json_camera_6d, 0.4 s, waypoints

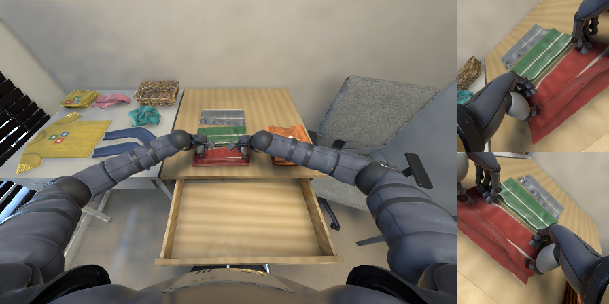R 62 9 733, -7 63 78, -22 -77 60, 31, tips 15 24 124, 21 70 125, 4 70 125, -13 71 122, -28 72 109. L -115 2 738, 7 62 78, -19 78 -60, 26, tips 15 -29 123, 21 -69 125, 4 -71 125, -12 -68 122, -28 -70 109. Base. Head 0 52. Camera 1406, 0 -61 -79
{"right": {"position": [0.062, 0.009, 0.733], "rotation": [-0.972, 0.135, -0.192, -0.225, -0.769, 0.599], "gripper": 0.031, "thumb": [0.015, 0.024, 0.124], "index": [0.021, 0.070, 0.125], "middle": [0.004, 0.070, 0.125], "ring": [-0.013, 0.071, 0.122], "little": [-0.028, 0.072, 0.109]}, "left": {"position": [-0.115, 0.002, 0.738], "rotation": [0.979, 0.112, -0.172, -0.194, 0.776, -0.599], "gripper": 0.026, "thumb": [0.015, -0.029, 0.123], "index": [0.021, -0.069, 0.125], "middle": [0.004, -0.071, 0.125], "ring": [-0.012, -0.068, 0.122], "little": [-0.028, -0.070, 0.109]}, "base": [0.000, 0.000, 0.000], "head": [0.001, 0.909]}

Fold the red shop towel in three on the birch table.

{"right": {"position": [0.063, 0.009, 0.734], "rotation": [-0.972, 0.134, -0.192, -0.225, -0.769, 0.598], "gripper": 0.031, "thumb": [0.014, 0.024, 0.124], "index": [0.021, 0.070, 0.125], "middle": [0.004, 0.070, 0.125], "ring": [-0.013, 0.071, 0.122], "little": [-0.028, 0.072, 0.109]}, "left": {"position": [-0.115, 0.003, 0.738], "rotation": [0.979, 0.112, -0.172, -0.195, 0.777, -0.599], "gripper": 0.031, "thumb": [0.015, -0.024, 0.125], "index": [0.021, -0.070, 0.126], "middle": [0.004, -0.070, 0.125], "ring": [-0.012, -0.071, 0.122], "little": [-0.028, -0.073, 0.109]}, "base": [0.000, 0.000, 0.000], "head": [-0.001, 0.908]}
